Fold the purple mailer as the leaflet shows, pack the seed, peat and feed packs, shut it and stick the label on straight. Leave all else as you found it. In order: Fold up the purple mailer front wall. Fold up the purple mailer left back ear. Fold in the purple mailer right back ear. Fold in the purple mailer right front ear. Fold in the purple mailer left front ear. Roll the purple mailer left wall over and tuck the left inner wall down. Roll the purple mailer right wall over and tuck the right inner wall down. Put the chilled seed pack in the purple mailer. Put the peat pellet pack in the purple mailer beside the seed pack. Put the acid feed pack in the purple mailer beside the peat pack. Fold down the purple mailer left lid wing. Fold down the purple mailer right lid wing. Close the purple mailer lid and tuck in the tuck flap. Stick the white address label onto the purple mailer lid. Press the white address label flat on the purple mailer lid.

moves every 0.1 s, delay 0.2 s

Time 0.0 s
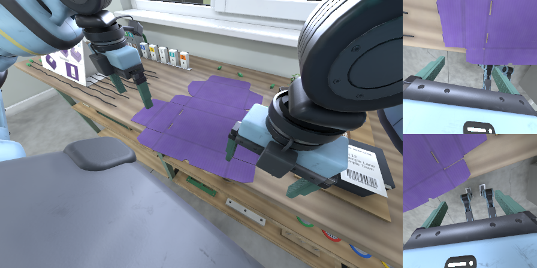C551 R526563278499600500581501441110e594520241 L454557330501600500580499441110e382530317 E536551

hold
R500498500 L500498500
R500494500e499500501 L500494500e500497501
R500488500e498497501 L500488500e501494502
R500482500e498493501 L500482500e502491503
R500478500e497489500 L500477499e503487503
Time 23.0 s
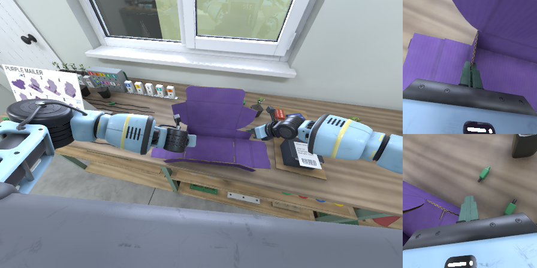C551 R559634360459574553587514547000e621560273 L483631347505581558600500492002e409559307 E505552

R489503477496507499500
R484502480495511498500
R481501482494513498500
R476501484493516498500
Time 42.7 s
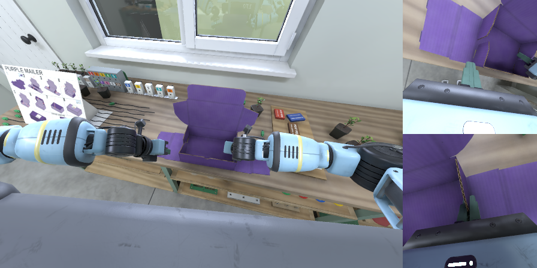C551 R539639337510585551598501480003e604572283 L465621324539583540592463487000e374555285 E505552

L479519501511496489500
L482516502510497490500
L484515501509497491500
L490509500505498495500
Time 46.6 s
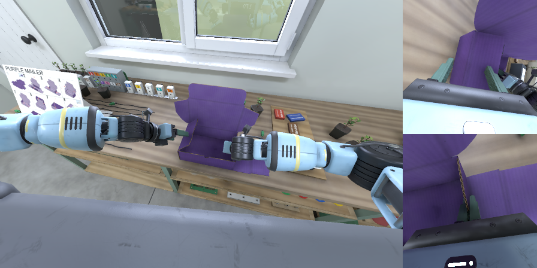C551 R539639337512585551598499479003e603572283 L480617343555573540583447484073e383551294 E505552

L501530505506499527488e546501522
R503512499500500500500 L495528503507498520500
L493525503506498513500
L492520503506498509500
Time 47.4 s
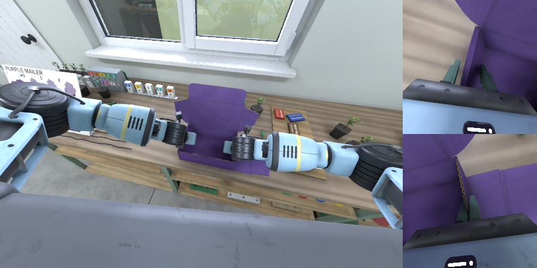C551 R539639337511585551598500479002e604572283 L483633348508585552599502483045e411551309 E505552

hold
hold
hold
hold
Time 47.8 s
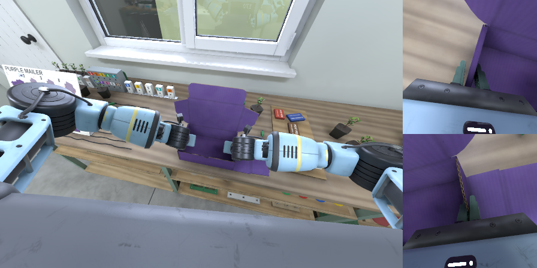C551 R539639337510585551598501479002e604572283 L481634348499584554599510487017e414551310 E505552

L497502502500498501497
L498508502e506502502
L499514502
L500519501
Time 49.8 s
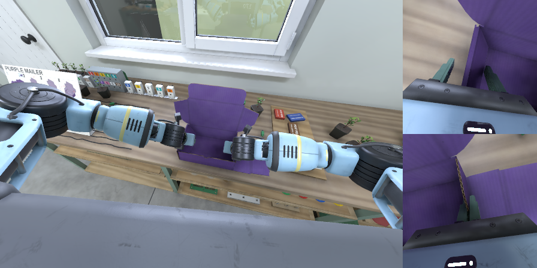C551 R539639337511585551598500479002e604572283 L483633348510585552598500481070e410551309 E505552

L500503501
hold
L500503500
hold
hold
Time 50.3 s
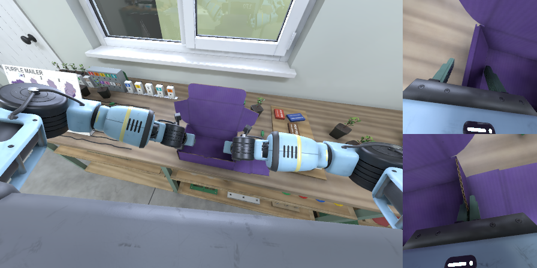C551 R539639337511585551598500479002e604572283 L483634348510585552598500481070e410551309 E505552

hold
L500500505500500502475
L499499508500500504500
L495501508501498506500
L491504505502496508500
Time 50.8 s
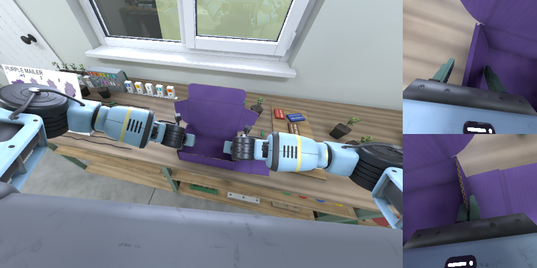C551 R539639337511585551598500479002e604572283 L483634348509585552598501481069e411551309 E505552

L493504502501497506500
hold
hold
L500501501500500500469
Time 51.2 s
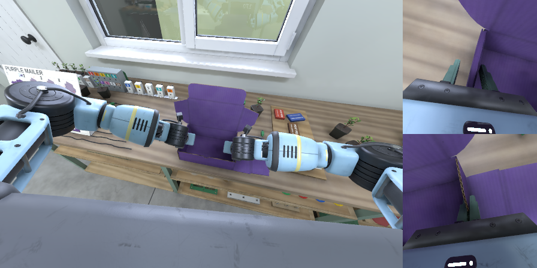C551 R539639337511585551598500479002e604572283 L480634350500584554598510485045e414551310 E505552

hold
hold
hold
hold
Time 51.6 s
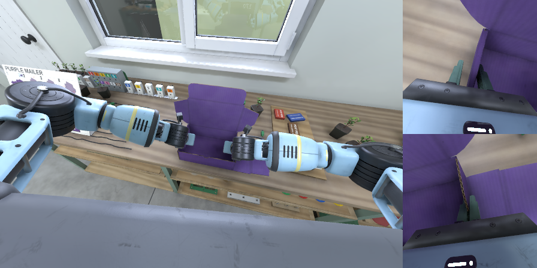C551 R539639337511585551598501479002e604572283 L480634350500584554598510484024e414551310 E505552

hold
L496502503
L496508502
L497514502
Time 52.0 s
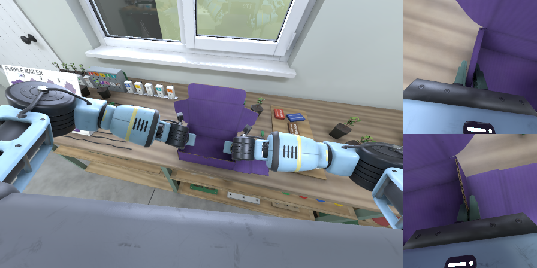C551 R539639337510585551598501479002e604572283 L481634350501585553598509484015e414551310 E505552

L498519502
L499523501500498502497e510511502
L499523501
hold
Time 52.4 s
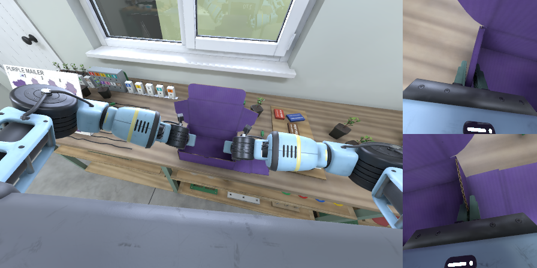C551 R539639338511585551598500479002e604573284 L481636351502585553598508484017e414552310 E505552

L499520502502499503500
hold
hold
hold
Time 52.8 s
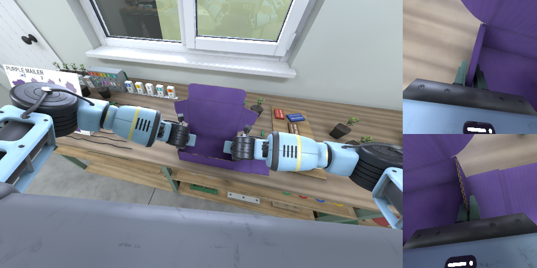C551 R539639338511585551598500479002e604572284 L481637350501586551598508483016e415551311 E505552

L500520503
L500521503
hold
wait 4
L500520503504499502504
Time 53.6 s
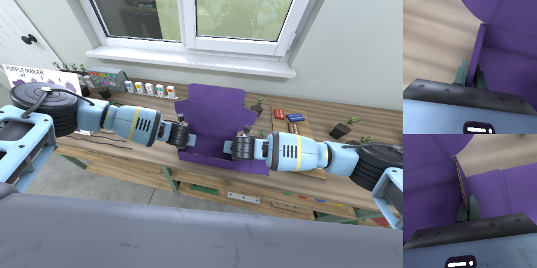C551 R539639338511585551598500479002e604572284 L481637350501586551598508483016e415551311 E505552

hold
hold
hold
hold
hold
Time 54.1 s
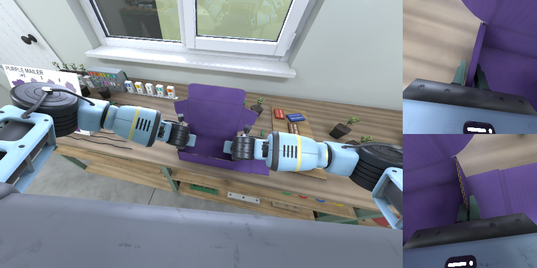C551 R539639337511585551598500479002e604572284 L481637350501586551598509483020e415551311 E505552

L500519503504498501497
hold
L500522503
L500526503504499501497
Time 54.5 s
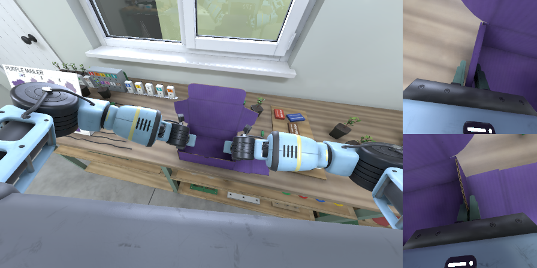C551 R539639337511585551598500479002e604572284 L481637350501586551598509483018e415551311 E505552

L500529503
hold
R501502503499500500500 L501502503499500500500
L501502504500500500500
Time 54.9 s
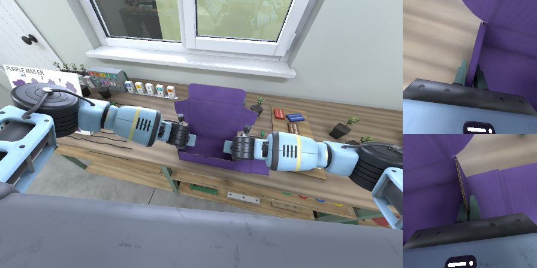C551 R539639338511585551598500479002e604572284 L481637350501586550598508483017e415552311 E505552

hold
hold
hold
L500502504506500500521
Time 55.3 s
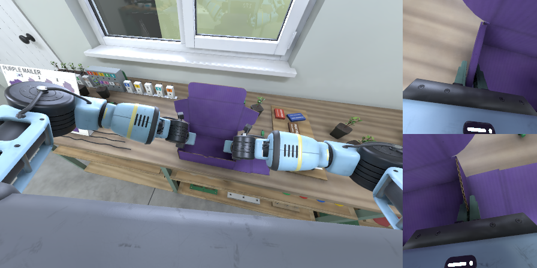C552 R539638337511585551598500479002e604572282 L481636349502588547598507482016e414551309 E505552

L501498506509501499500
L501497505507502497500
L502497502503503496500
L501499501501502497500
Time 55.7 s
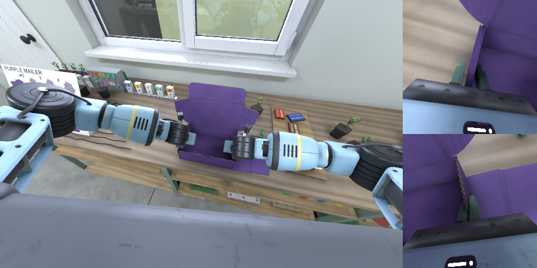C552 R539639337511585551598500479002e604572283 L482635351504585553598507482031e413551309 E505552

hold
hold
hold
hold
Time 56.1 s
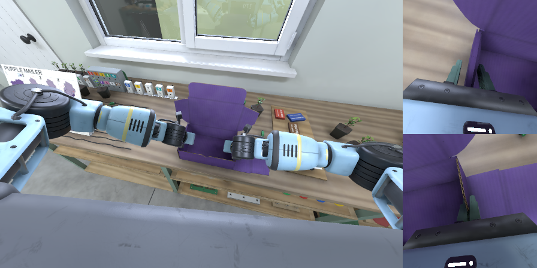C552 R539639337511586551598500479002e603572283 L482634352509583555598503479037e411551308 E505552

L499502499e501497500
L499502498
hold
R500503500500500500500 L499503499499500500500
hold
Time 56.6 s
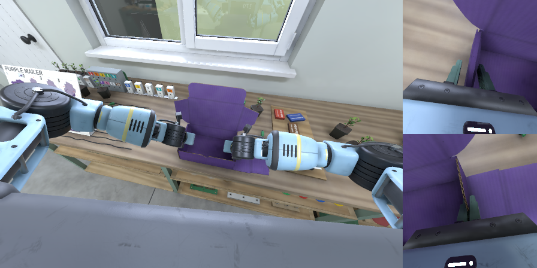C552 R539639338511586551598500479002e603572283 L482634351509583555598503479037e411551309 E505552

hold
L500501500
L498501500500498503500
L493501501499495507500
L492500501499495507500
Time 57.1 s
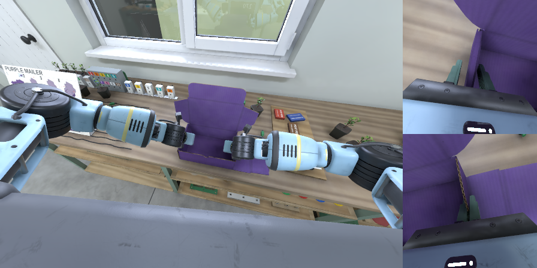C552 R539639338511585551598500479002e603572283 L482635351509583554598503479037e411551309 E505552

hold
hold
hold
L500501500500500500477
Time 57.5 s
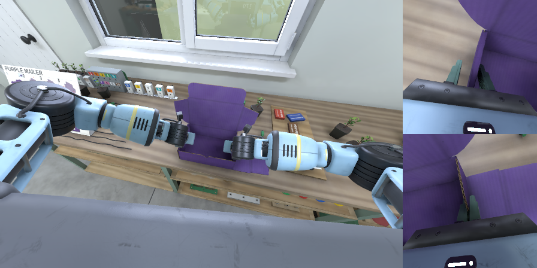C552 R539639338510585551598501479002e603572283 L480634351500584554598510484037e414550309 E505552

hold
hold
L497501502500499501500
L497505502
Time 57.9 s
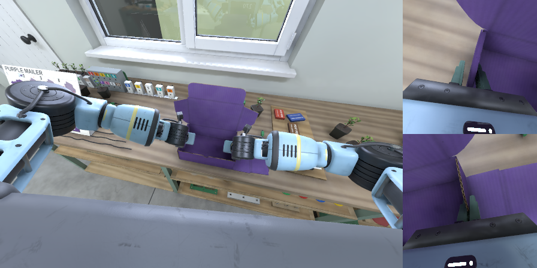C552 R538639338510585551598501479002e603572283 L481634351501584554598510484017e414550310 E505552

L498511501
L498515501
L499520500
L499521500
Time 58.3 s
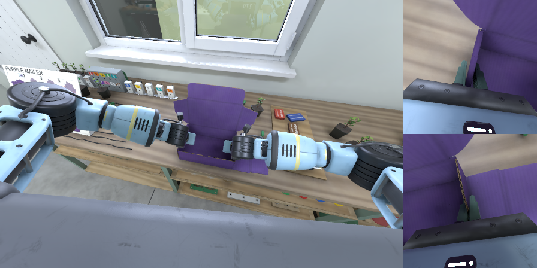C551 R539639338510585551598501479002e603572283 L481635352501584554598509484016e414551310 E505552

L499520500
L499519500500499502504
hold
hold
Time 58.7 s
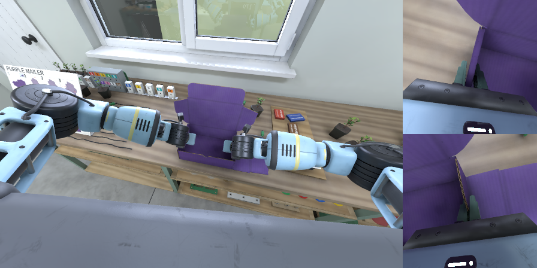C551 R539640338510585551598501479002e603573284 L481636352502585553598508484016e414552310 E505552

hold
hold
hold
L500516502504499501508
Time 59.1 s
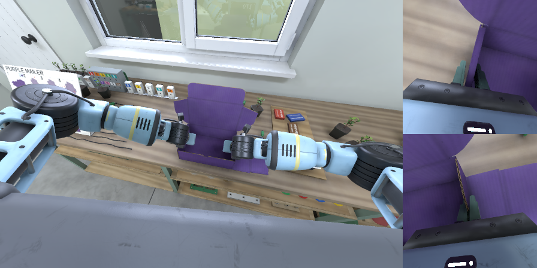C551 R539639338510585551598501479002e603572284 L481637351501586551598509483021e415552310 E505552

hold
hold
hold
hold
hold
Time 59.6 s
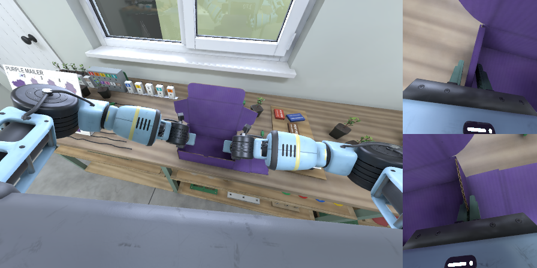C551 R539639338510585551598501479002e603572284 L481637352501586551598509483029e415552310 E505552

L498504502504499501507e503501501
L497494502504499502500
L497491504508500504500
L499491505511503506500
L501493504511504508500
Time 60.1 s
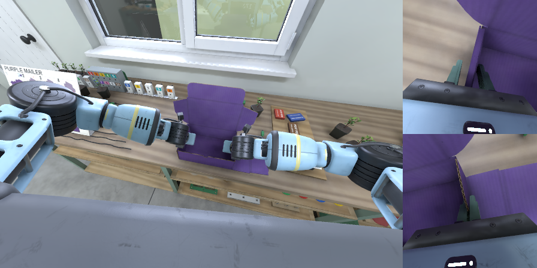C552 R538639337510585551598501479002e603572283 L480635351500586551598510483036e414550309 E505552

L502494504511505508500
L503495504511505508500
L502495504510504507500
Le508498502
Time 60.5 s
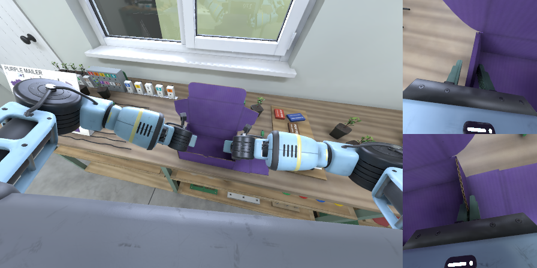C552 R539639337510585551598501479002e603572283 L480632353495576564595523480036e418550310 E505552

L499500501502501502500
L499501501500500501500
L500501500500500500488
hold
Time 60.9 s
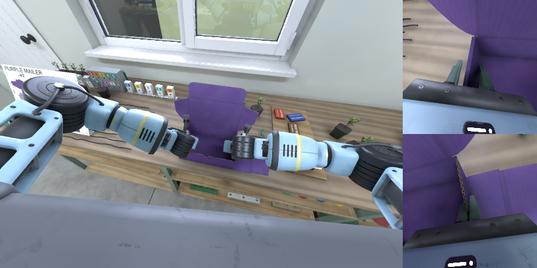C552 R539639337510585551598501479002e603572283 L481630354493570571593531479036e421549311 E505552

hold
hold
L499502501
L499507501
L498512500
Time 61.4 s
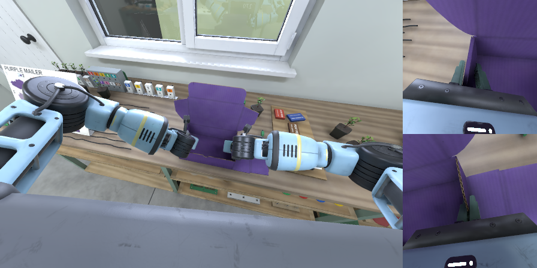C552 R539639337510585551598501479002e603572283 L481630353493570572593531479024e421549311 E505552

L498516500
L498519499
L498519499
hold
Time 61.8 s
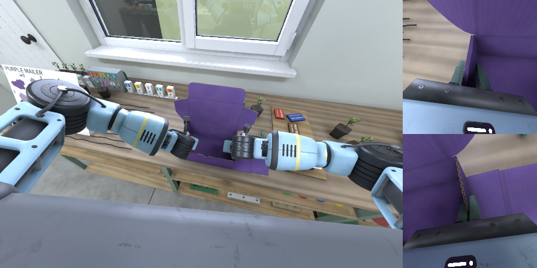C551 R539639338511585551598500479002e603572283 L481632354494569572593530479025e421551311 E505552

hold
hold
L499524500
L499530500e509518499
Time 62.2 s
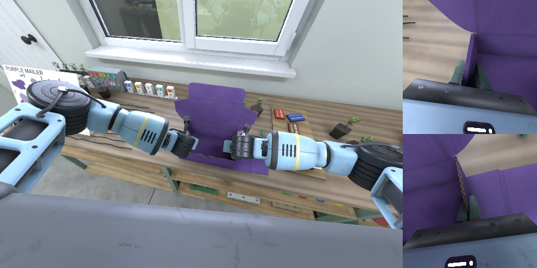C551 R539639338511585551598500479002e603572283 L481633354493571570593530479026e421551312 E505552

L499531500
R500502503500500500500 L500502503500500500500
L500502503500500500500
R501502503
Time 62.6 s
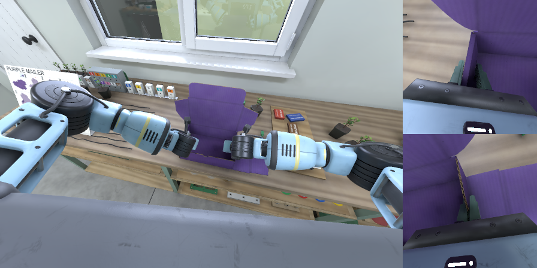C551 R539640338511586551598500478002e603573284 L481634355493571570593530479027e422552312 E505552

hold
hold
L499502499502499500534
L494501491499492494500
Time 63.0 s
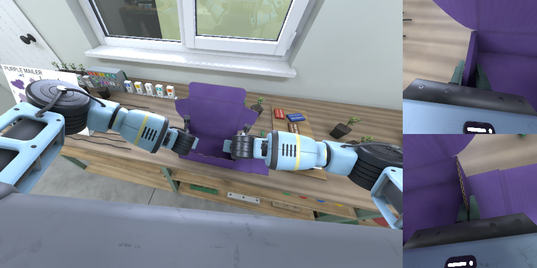C551 R539639338511585551598500478002e603572283 L481634354493573568593529478026e421551311 E505552

L491500483495487487540e481502495
L498503489489496484529e474499493
L508505502487507484500e475496493
L507504506491508489500
